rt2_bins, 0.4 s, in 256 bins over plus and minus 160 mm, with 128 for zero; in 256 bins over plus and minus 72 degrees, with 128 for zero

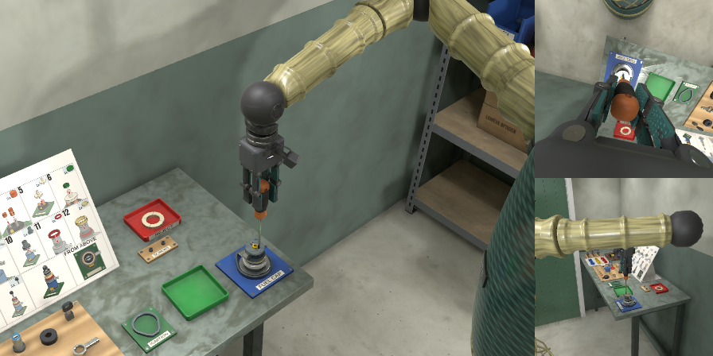R 620 -278 247, -2 1 -100, 60 80 0, 31. Camera 411 780 1201, 14 -75 -64, -98 -22 4

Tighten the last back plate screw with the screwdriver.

0 127 128 128 127 127 51 205
